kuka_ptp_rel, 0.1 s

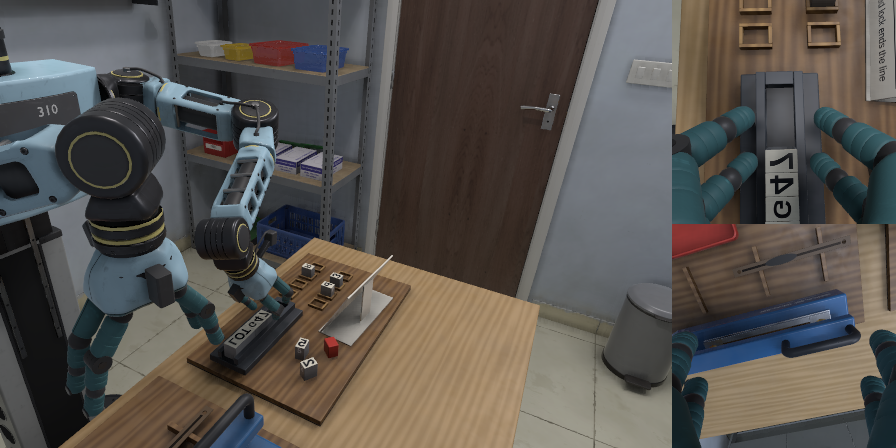R joints 92 23 -73 59 -97 107 137, 590 -172 281, 0 0 -100, 21 98 0, 112, tips 19 -66 131, 19 66 131, -19 66 131, -19 -66 131. L joints 84 25 -106 90 -107 100 69, 468 180 78, 0 50 -86, 100 1 0, 39, tips 19 28 131, 19 -27 131, -19 -27 131, -19 27 131. Torso joints 712. Base. Camera 915 -397 623, -42 78 -46, 87 49 5

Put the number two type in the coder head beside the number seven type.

L: PTP_REL {A1 1.85, A2 0.72, A3 -0.73, A4 2.29, A5 -2.50, A6 -2.35, A7 -7.81}
L: GRIP(40.3)
L: SET_ring({ring_x 0.0, ring_y 1.0, ring_z 0.1})
